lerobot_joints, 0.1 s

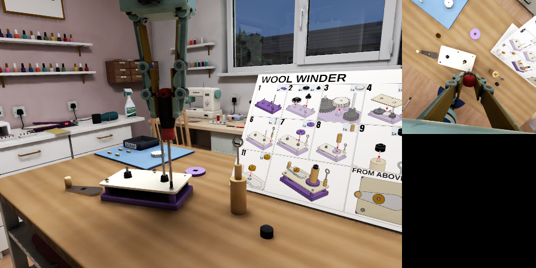R joints -1 22 125 0 34 -18, 610 15 217, 0 0 -100, 33 -94 0, 31. Torso joints 160. Base. Camera 208 -296 270, 84 49 -22, 50 -87 -4
{"j1.pos": -1.4, "j2.pos": 22.0, "j3.pos": 124.6, "j4.pos": 0.1, "j5.pos": 33.5, "j6.pos": -17.8, "grip.pos": 17, "t1.pos": 160.4, "forward.pos": 0.0, "left.pos": 0.0, "turn_left.pos": 0.0}

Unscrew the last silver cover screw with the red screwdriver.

{"j1.pos": -1.6, "j2.pos": 22.0, "j3.pos": 125.0, "j4.pos": 0.2, "j5.pos": 33.0, "j6.pos": -38.8, "grip.pos": 0, "t1.pos": 160.3, "forward.pos": -0.1, "left.pos": 0.1, "turn_left.pos": 0.0}
